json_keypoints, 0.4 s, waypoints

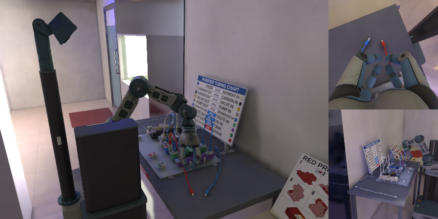R -92 -387 100, -39 17 -90, 86 43 -29, 23, tips 0 -21 157, 21 0 158, 0 21 157, -21 0 158. Base. Camera -972 125 728, 87 -38 -32, -40 -91 -2
{"arm": {"points": [-44.9, -407.9, 208.2, -110.3, -396.5, 106.0, -73.8, -378.3, 93.6], "thumb": [0.0, -20.5, 157.4], "index": [21.0, 0.0, 157.5], "middle": [0.0, 21.1, 157.3], "ring": [-21.0, 0.0, 157.5]}, "base": [0.0, 0.0, 0.000]}

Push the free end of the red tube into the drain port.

{"arm": {"points": [-48.0, -407.3, 191.8, -113.5, -396.4, 89.6, -77.1, -377.9, 77.2], "thumb": [0.0, -20.5, 156.8], "index": [21.7, 0.0, 157.8], "middle": [0.0, 21.4, 158.0], "ring": [-20.9, 0.0, 157.6]}, "base": [-0.2, 0.0, 0.000]}
